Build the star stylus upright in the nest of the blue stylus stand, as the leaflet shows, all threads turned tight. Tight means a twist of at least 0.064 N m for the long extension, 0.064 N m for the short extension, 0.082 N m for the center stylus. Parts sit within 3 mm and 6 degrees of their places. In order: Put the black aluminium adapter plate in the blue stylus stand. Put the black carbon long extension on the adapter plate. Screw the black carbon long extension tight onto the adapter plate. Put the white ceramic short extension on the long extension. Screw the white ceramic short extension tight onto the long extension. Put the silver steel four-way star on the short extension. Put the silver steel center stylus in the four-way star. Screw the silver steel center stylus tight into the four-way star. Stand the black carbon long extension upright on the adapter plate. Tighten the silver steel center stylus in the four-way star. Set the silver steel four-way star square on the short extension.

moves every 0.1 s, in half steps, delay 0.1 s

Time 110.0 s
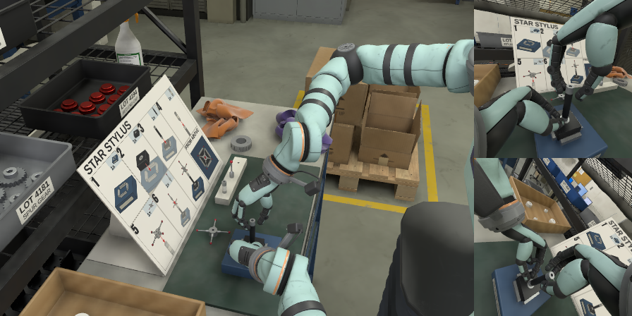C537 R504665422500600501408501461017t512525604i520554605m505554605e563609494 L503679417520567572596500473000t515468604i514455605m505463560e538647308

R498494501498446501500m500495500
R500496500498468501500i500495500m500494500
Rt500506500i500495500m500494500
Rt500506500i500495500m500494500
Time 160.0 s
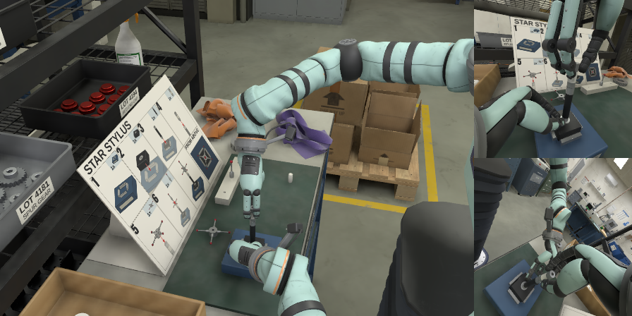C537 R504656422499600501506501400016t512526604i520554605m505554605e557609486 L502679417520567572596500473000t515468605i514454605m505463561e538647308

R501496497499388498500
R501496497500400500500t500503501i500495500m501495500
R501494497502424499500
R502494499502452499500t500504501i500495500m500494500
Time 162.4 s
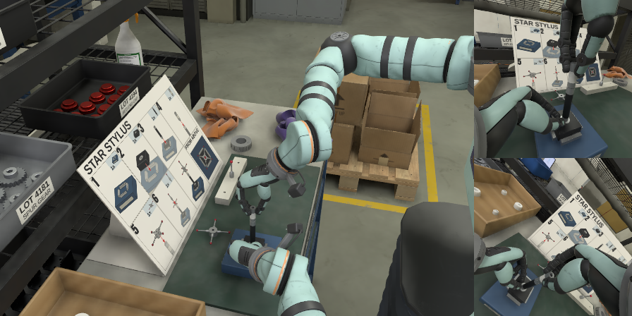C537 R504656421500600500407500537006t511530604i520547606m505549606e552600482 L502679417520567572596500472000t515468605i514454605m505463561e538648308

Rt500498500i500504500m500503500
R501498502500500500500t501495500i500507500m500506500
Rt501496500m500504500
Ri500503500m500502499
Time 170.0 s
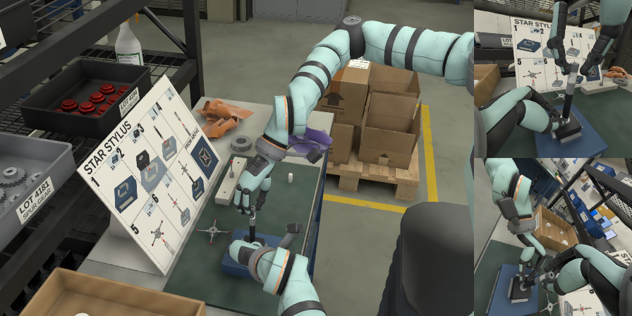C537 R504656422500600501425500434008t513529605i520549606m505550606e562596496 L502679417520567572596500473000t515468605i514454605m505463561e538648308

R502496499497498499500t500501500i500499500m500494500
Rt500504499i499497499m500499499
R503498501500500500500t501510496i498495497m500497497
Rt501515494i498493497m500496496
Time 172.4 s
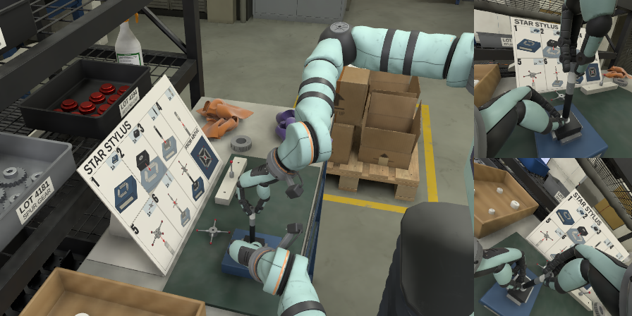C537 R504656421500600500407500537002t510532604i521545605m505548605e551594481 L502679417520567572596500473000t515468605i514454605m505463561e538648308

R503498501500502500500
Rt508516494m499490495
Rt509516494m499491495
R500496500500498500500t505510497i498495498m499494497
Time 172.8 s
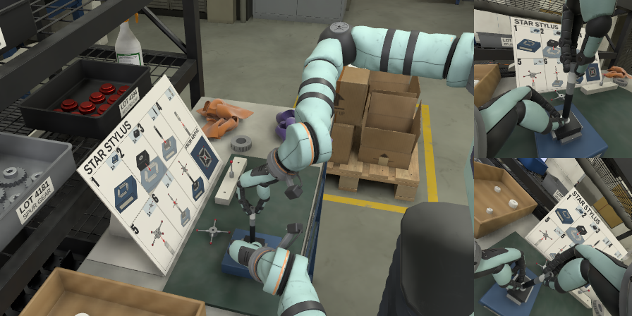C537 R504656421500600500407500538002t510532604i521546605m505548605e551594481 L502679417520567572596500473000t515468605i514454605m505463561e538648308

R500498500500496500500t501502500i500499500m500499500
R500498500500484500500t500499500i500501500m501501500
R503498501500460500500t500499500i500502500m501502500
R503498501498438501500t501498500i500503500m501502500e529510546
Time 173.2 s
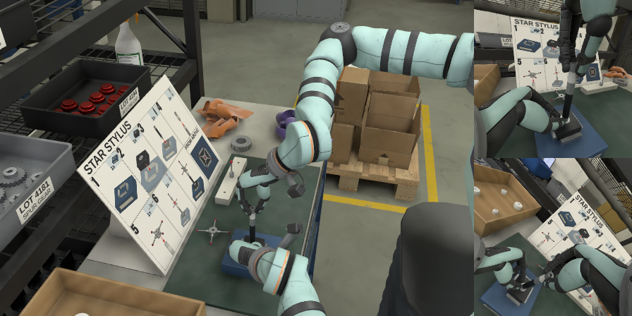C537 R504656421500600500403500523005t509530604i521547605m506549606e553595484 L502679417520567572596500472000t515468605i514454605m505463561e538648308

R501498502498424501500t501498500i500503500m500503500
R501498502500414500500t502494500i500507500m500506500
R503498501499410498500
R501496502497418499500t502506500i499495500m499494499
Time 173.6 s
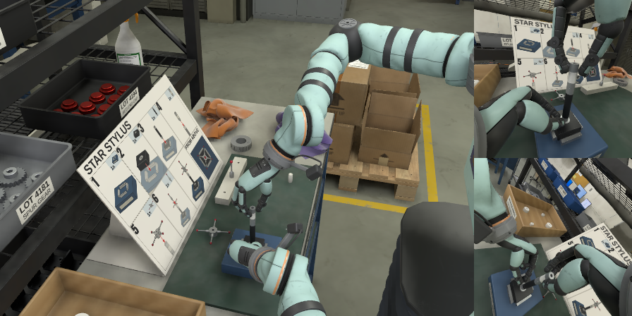C537 R504656421501600501408501461015t511526605i521553605m506554606e560596494 L502679417520567572596500473000t515468605i514454605m505463561e538647308

R499496503497436502500t502506500i499495500m499494500
R500498500498458501500i499494500
R500498500498480501500t501501500i500494500m500495500
Rt500504499i500498499m500498499
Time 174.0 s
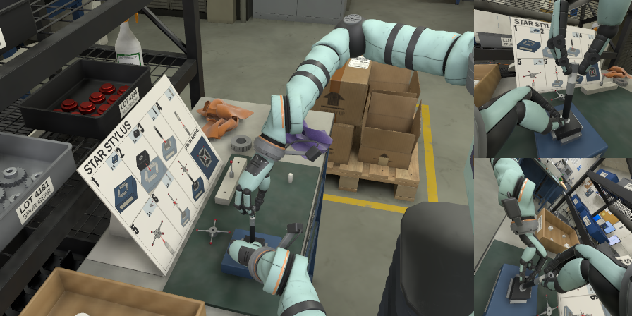C537 R504656421499600500426499432006t513529605i520548606m505549606e562596496 L502679417520567572596500473000t515468605i514454605m505463561e538647308

Rt501510497i499496498m500496498
Rt501517494i498495497m500495497
Rt502519493i498493497m499493496
hold
R502498499501512497500i498492497m499492496
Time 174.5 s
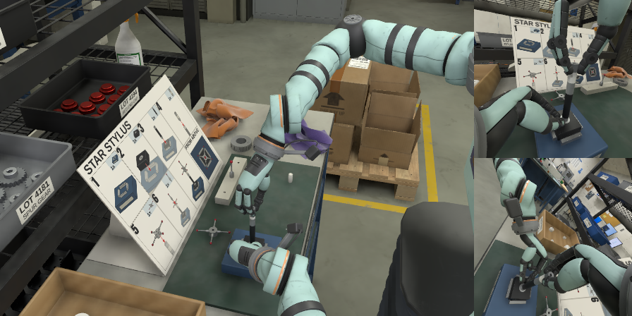C537 R504656422499600500427499432003t512532605i520547605m505548605e562596496 L502679417520567572596500473000t515468605i514454605m505463561e538647308

R502498499501542497500
R502498499502566499500
R502498499501574502500
R502496499501570502500
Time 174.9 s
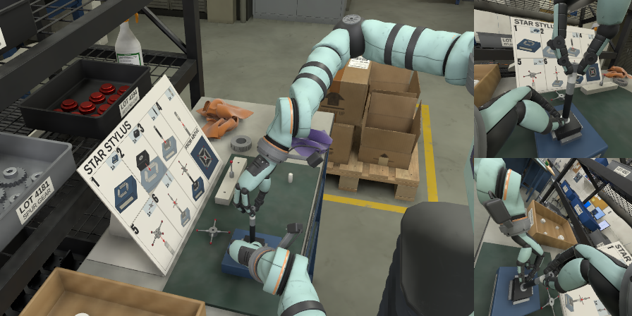C537 R504656421501600500408501462003t510532604i520546605m504548605e560596494 L502679417520567572596500473000t515468605i514454605m505463561e538647308

R500496500501562502500
R500498500501552502500
R500498500500540500500t506511496i500498499m500491496
R501498502500532500500i500499500
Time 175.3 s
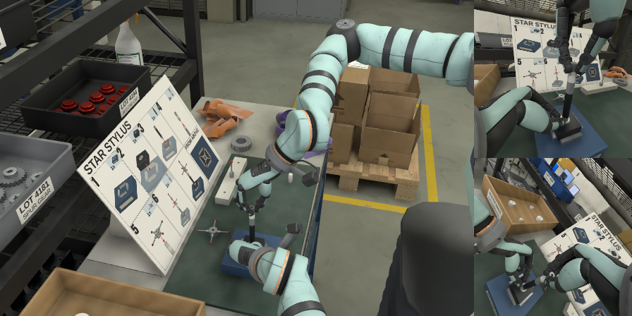C537 R504656421500600500400500505001t509533604i519543604m505550606e555595487 L502679417520567572596500473000t515468605i514454605m505463561e538648308

R501498502500528500500
R501498502500524500500t508513495i499498499m500490495
R501496502500520500500t508515495m500489495
R503496501500518500500t508516494i498495498
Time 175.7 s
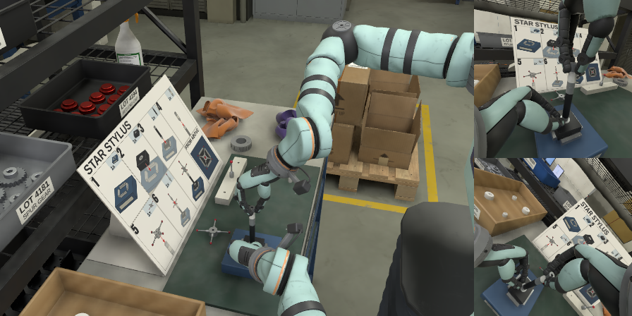C537 R504656421500600500403500526002t509533604i520544605m505549606e553594484 L502679417520567572596500473000t515468605i514454605m505463561e538648308

R503498501500516500500t509516494
R501498502502512499500
R501498502502510499500
R501498502500508500500
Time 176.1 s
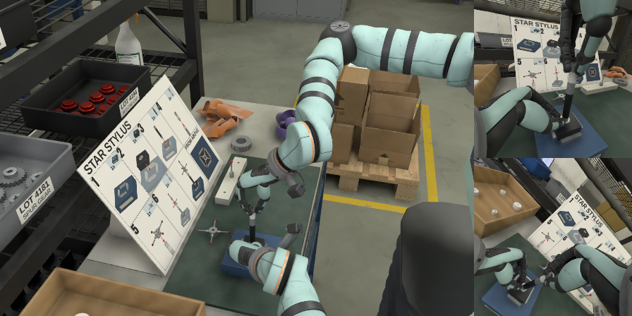C537 R504656421500600500406500535002t509533604i520544605m506549606e551593481 L502679417520567572596500473000t515468605i514454605m505463561e538648308

hold
R501498502500502500500
Rt511516494i499496498m499488494
hold
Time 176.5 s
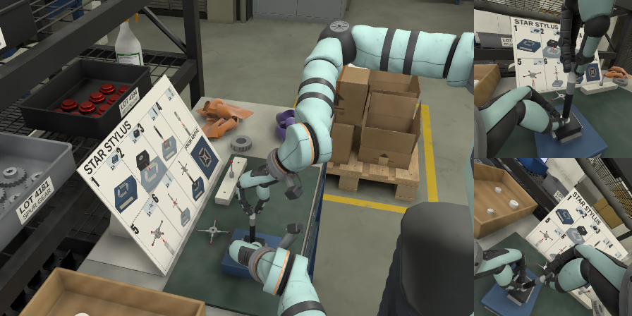C537 R504656421500600500407500537002t509533604i520544605m506549606e551593480 L502679417520567572596500473000t515468605i514454605m505463561e538648308

Rt507510497i499498499m499493497
Rt501502500i500499500m500499500
Rt500499500i500501500m500501500
Rt500499500i500502500m500502500
Rt501498499i500503500m500502499
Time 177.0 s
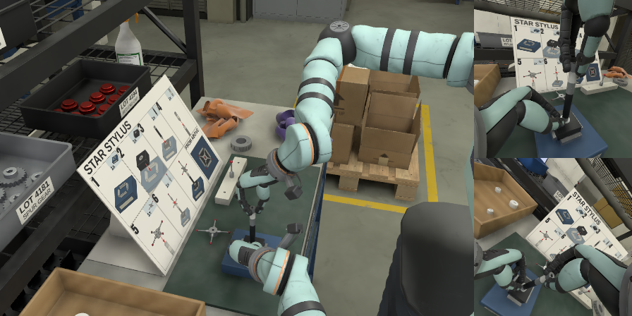C537 R504656421500600500407500537005t508531604i520544604m506551606e551593480 L502679417520567572596500473000t515468605i514454605m505463561e538648308

Rt501498500i500504501m500503500
Rt503492500i500510501m500507500
R503496501t504489500i500515500m500508500
R503496501t503491500m500505499
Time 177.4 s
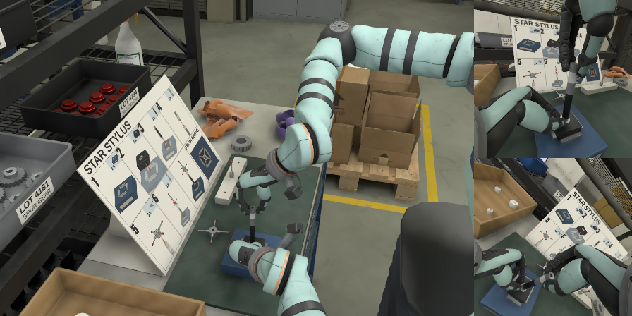C537 R504656421500600500407500538018t510525604i520553605m506557606e551593480 L502679417520567572596500473000t515468605i514454605m505463561e538648308

Rt502495500i500506500m500502500
hold
Rt501500500i500498500
hold
Ri500499500
hold
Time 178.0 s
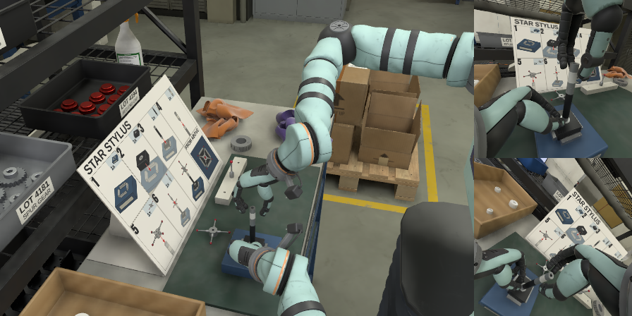C537 R504656421500600500407500538026t512520604i520559605m506559606e551593480 L502679417520567572596500473000t515468605i514454605m505463561e538648308

hold
R503492501
R503482501
R500474500
R500470500
R503474501
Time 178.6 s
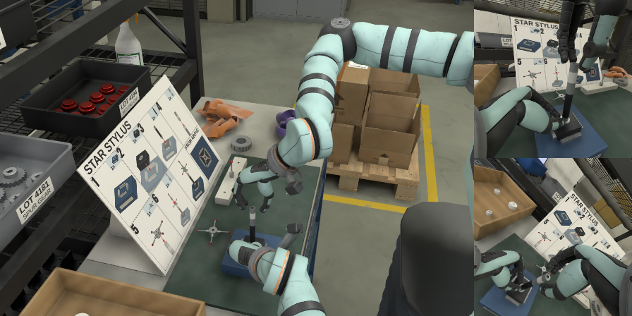C537 R504651421500600500407500538026t512520604i520559605m506559606e551590481 L502679417520567572596500473000t515468605i514454605m505463561e538648308

R503486501
hold
hold
Ri500501500
Rt500495502i499507502m499494496
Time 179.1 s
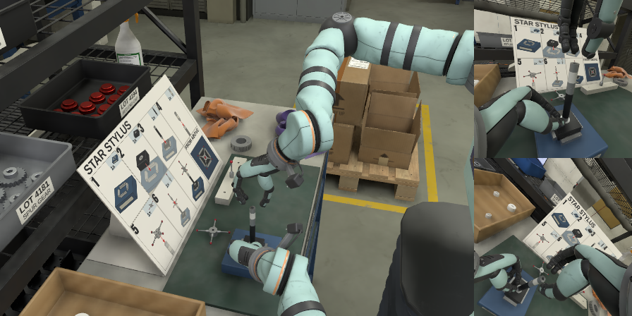C537 R504650421500600500407500538026t512520604i520559605m506559606e551589481 L502679417520567572596500473000t515468605i514454605m505463561e538648308

Rt500484502i497518502m499482483
Rt500475500i495524500m499480470
Rt501475498i495523497m500485464
Rm500493476
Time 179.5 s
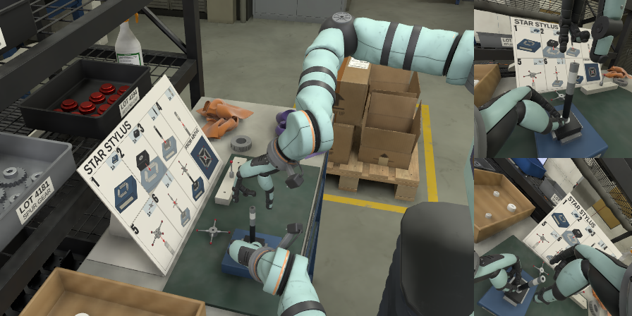C537 R504650421500600500407500538049t512498605i516582606m504538577e551589481 L502679417520567572596500473000t515468605i514454605m505463561e538648308

Ri497507498m501498488
Rm501499495
Rm500500496
R499498503498496501500t500507501i500496501
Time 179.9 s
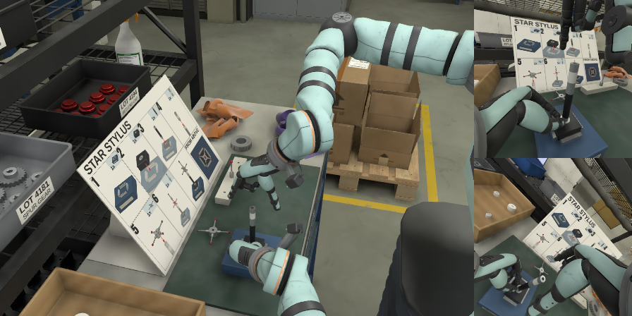C537 R504650421500600500407500537059t513490603i513587604m505536563e551589481 L502679417520567572596500473000t515468605i514454605m505463561e538648308

R496502509496486500500t500513501i500491501
R492508518490472499500t500515501i500488501
R488512528485458497500t500512500i500492499
R485516534482448497500t500511500
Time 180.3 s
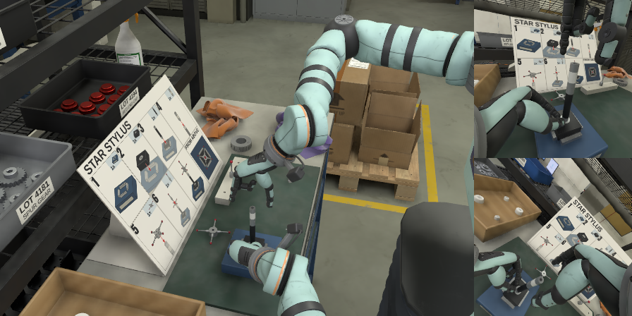C537 R502652424502600493402503518038t513505605i513574607m505536562e557594490 L502679417520567572596500473000t515468605i514454605m505463561e538648308

R480522537480444498500t500512500i500495499
R470530540480444498500t500505500i500490500
R455546542480446498500t500503500i500489500
R441558545480446498500t500502500i500495500
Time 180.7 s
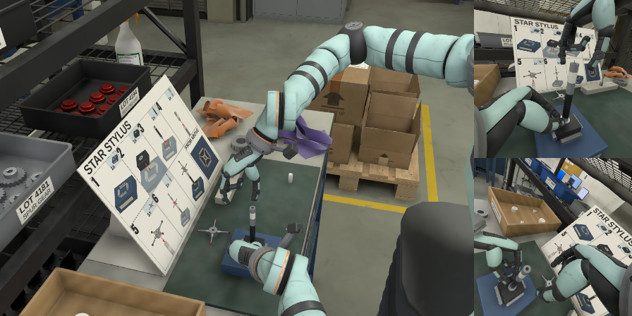C537 R493661434512597481405506470024t513513605i513564605m505536562e564603498 L502679417520567572596500473000t515468605i514454605m505463561e538647308

R431564549478446499500i500496500
R431568544479452500500t499500500i500499500
R447570533485462502500t500503499i500494499m500500499
R470566520489472502500t500501500i500499500m500501500
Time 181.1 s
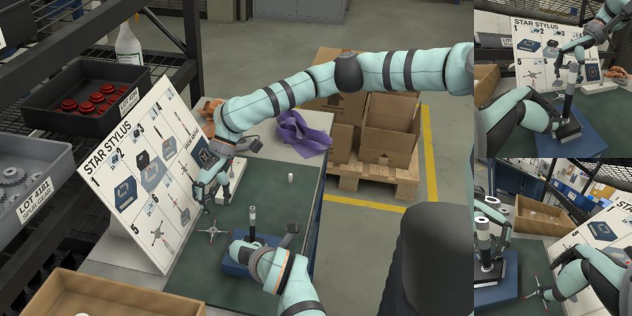C537 R481674442520595474418502442022t513515605i513562605m505536562e559618486 L502679417520567572596500473000t515468605i514454605m505463561e538647308

R490552506494486501500t500503500i500497500
R501534497t500501500i500501500m500500501
R505514497
R503502498
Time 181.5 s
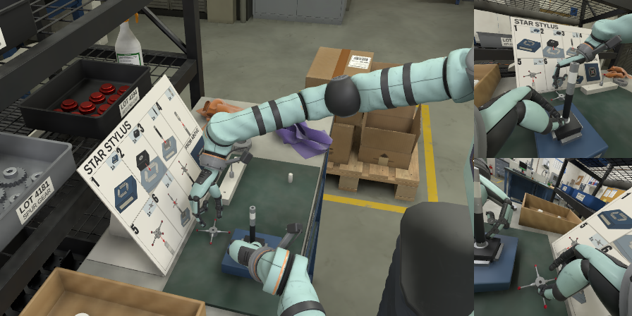C537 R480683442522594473422500437019t513517604i513561605m505536563e557623478 L502679417520567572596500473000t515468605i514454605m505463561e538648308

hold
hold
hold
R502504499
R503512498
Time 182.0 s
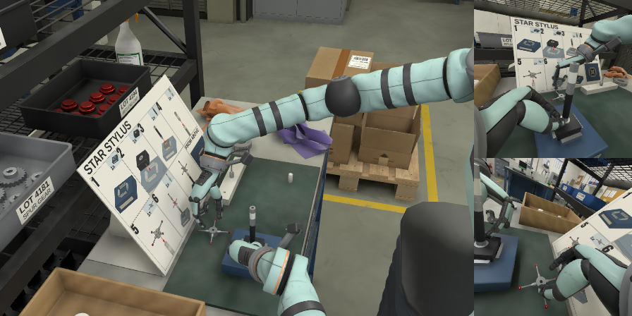C537 R480684442522594473422500437019t513517604i513561605m505536563e557624477 L502679417520567572596500473000t515468605i514454605m505463561e538648308

R505522497
R505526497
R505522497
R505514497
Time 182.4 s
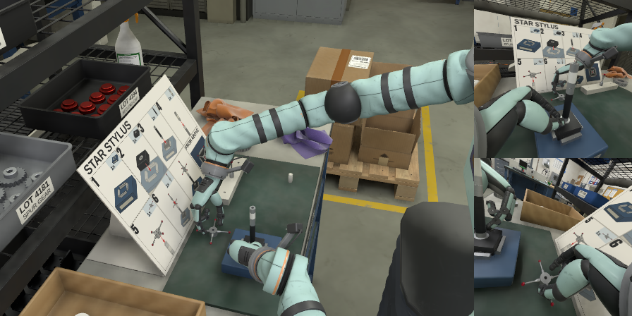C537 R481689441522594473422500437019t513517604i513561605m505536563e557626474 L502679417520567572596500473000t515468605i514454605m505463561e538648308

R503506498
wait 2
Rt500503500i500498500
Rt500505500i500496500
Ri499496500
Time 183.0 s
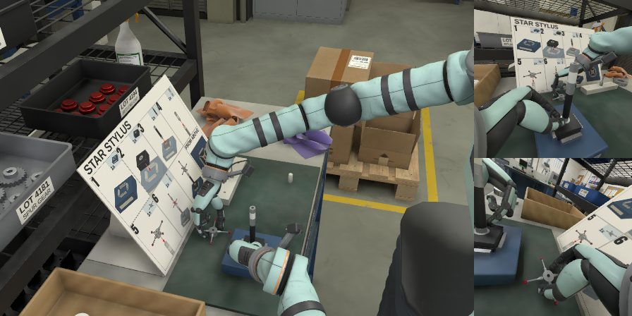C537 R481690441522594473422500437018t513518604i513561605m505536563e557627474 L502679417520567572596500473000t515468605i514454605m505463561e538648308

Rt499504500i499496500
Rt499504500i499496500
Rt500504500i500496500
Rt500504500i500495500
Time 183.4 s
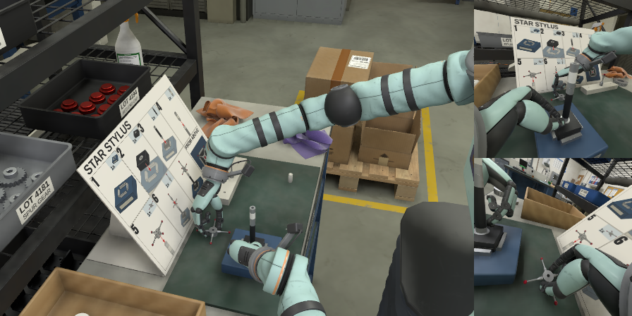C537 R481690441522594473422500437011t512523604i512556605m505536563e557627474 L502679417520567572596500473000t515468605i514454605m505463561e538648308

Rt500504500i500495500
Rt500502499i500498499
Rt501507498i501493498m500500498
Rt501512496i502489496m500500497
Rt501513496i502488496
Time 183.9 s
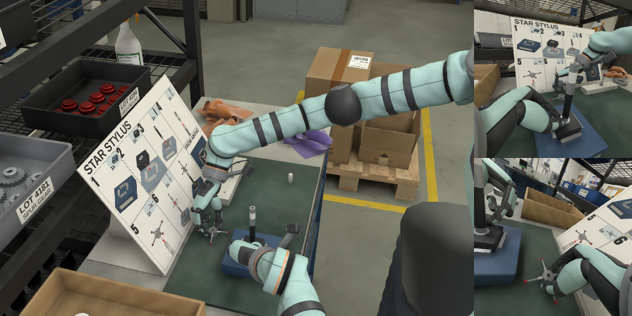C537 R481690441522594473422500437007t513525604i513554605m505536562e557627474 L502679417520567572596500473000t515468605i514454605m505463561e538648308

Rt501511497i502489497m500500497
R503492501t501506499i501494499
R503484501t501505499i501496499m500500497
R501472502
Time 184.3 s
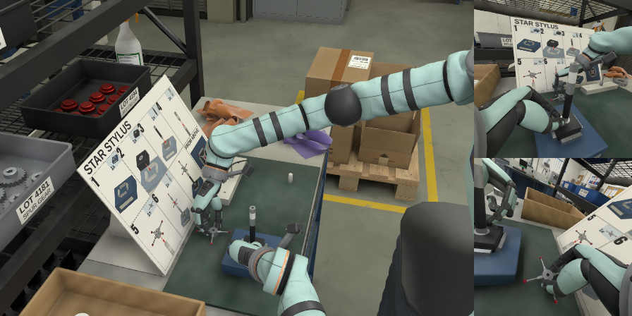C537 R481689441522594473422500437007t513526604i513553605m505536559e557626475 L502679417520567572596500473000t515468605i514454605m505463561e538648308

R499460503m500500497
R499450505i500495499
R496446509t500506498i500494498
R497454506t501508498i501492498m500501498e494472513
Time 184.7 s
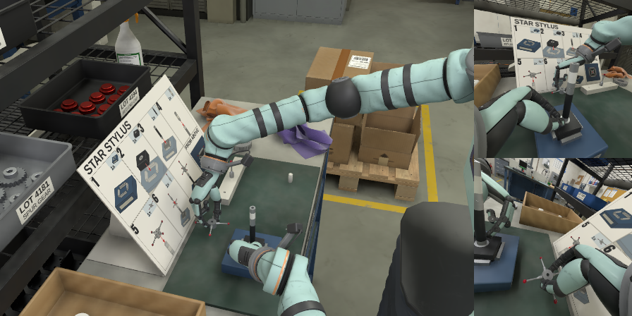C537 R480681442521594473422500437007t513526604i513554605m505537556e557622480 L502679417520567572596500473000t515468605i514454605m505463561e538648308

R498468504500498500500t501506498i501494498
R499482503i501495499
Rt500505499
Rm500500501
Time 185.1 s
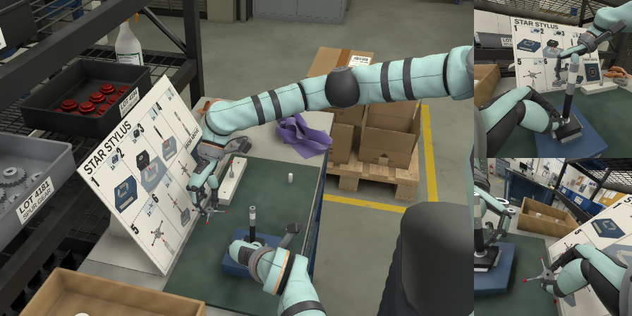C537 R479675443522594474423500437007t513526604i513554605m505537554e557619481 L502679417520567572596500473000t515468605i514454605m505463561e538647308

hold
R503494498500502500500
R511480491500508500500
R523462484500514500500
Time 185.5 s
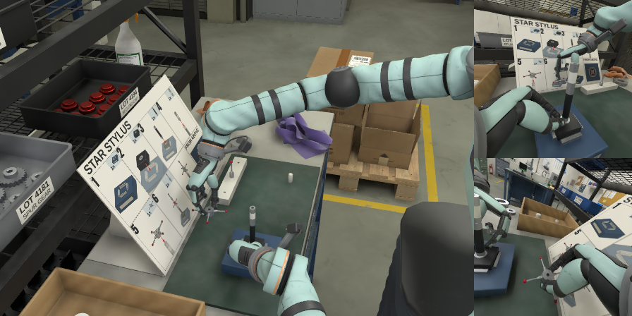C537 R480673442521594473421500439008t513526604i513554605m505537555e558618483 L502679417520567572596500473000t515468605i514454605m505463561e538647308

R536438475501526502500t501506498i501493498
R546420464499534503500t501508498i501492498m500500499
R554414457498538501500t501509497i501490497
R558420453498540501500t501510497i501489497
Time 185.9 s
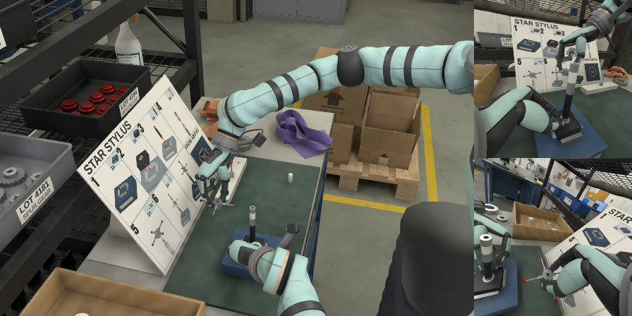C537 R487661436514595470410499456007t513526604i513554605m505537554e565605498 L502679417520567572596500473000t515468605i514454605m505463561e538647308

R566434446498546501500t501512497i501488497m500500499
R569450444498548501500t501513496i502487496
R555474455498540501500
R533498469498528501500
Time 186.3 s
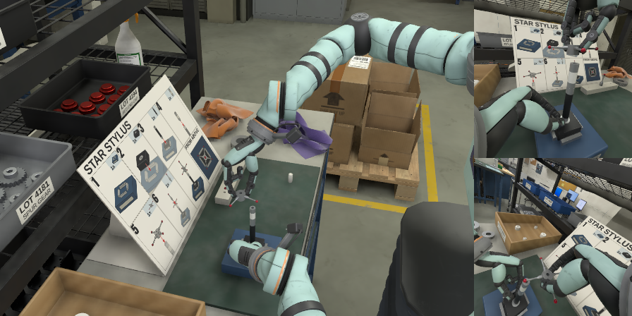C537 R501648425501595467401497489006t513527604i513553605m505537553e567596501 L502679417520567572596500473000t515468605i514454605m505463561e538647308

R516512484
R507516496t501510497i502489496
Rt501506499i501493498
Rt501505499i501495499
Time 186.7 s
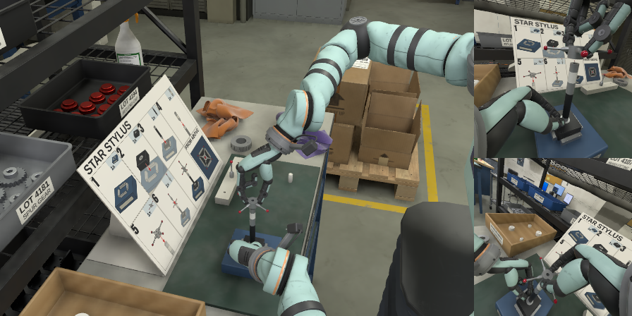C537 R504651422498594467400497497006t513526604i513553605m505537553e567599501 L502679417520567572596500473000t515468605i514454605m505463561e538647308

R502498499m500500501
hold
Ri501494498
hold
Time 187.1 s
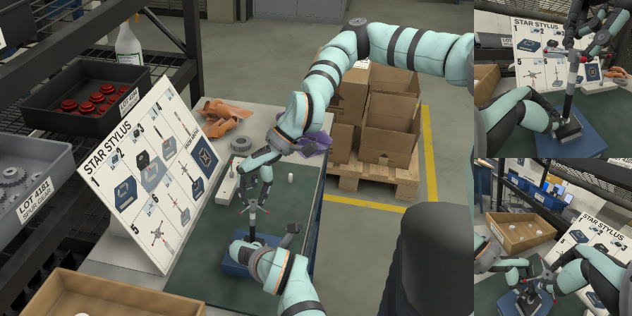C537 R504651422498594467400497497007t513526605i513554606m505537554e566599501 L502679417520567572596500473000t515468605i514454605m505463561e538647308

R501498502498502501500
R499500503497500499500
R499502503
R499506503499500498500
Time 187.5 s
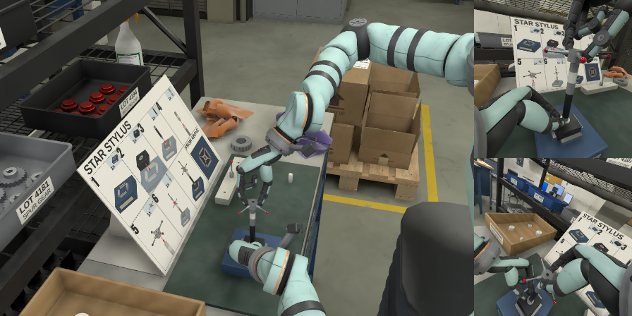C537 R504651423499594466400498497007t513526605i513553605m505537554e567599501 L502679417520567572596500473000t515468605i514454605m505463561e538647308

R501506502
R502506499
Rt500507498i501493498
Rt500508498i501492498
